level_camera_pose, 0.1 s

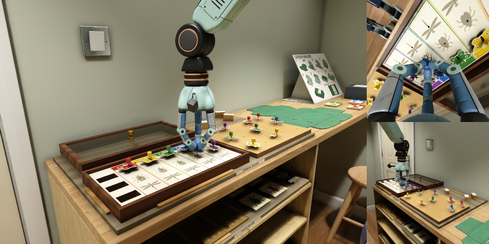R 30 224 606, 0 100 -3, -79 2 62, 5, tips 0 -12 146, 9 5 146, -9 5 146. Base. Camera 291, -1 27 96, 100 3 0
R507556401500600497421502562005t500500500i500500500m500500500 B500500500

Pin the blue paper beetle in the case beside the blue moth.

R507556401500600497421502562000t500514493i485490490m515489489
